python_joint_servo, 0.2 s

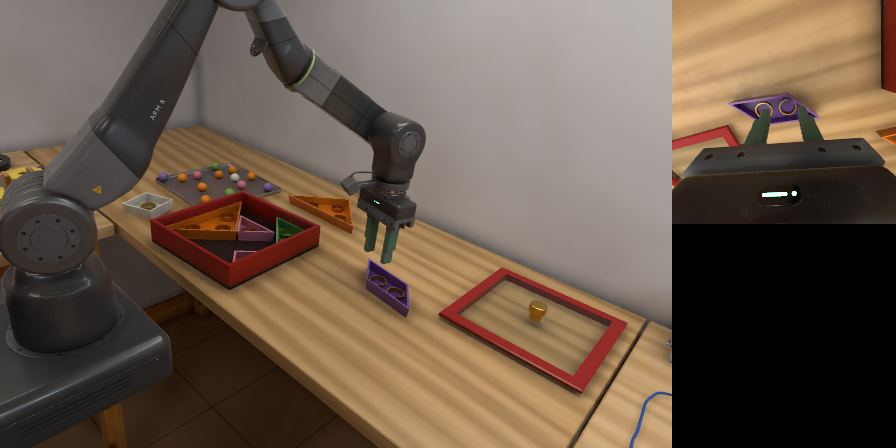R joints 18 44 78 0 60 -7, 551 -226 90, -3 1 -100, 19 98 1, 40. Torso joints 485. Base. Camera -121 -704 538, 67 59 -44, 69 -72 9
arm.servo_j([0.312, 0.771, 1.361, 0.004, 1.039, -0.119])
arm.gripper.move(0.040)
torso.move(0.485)
base.move(0.000, 0.000, 0.000)

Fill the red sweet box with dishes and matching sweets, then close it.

arm.servo_j([0.340, 0.822, 1.367, -0.005, 0.957, -0.168])
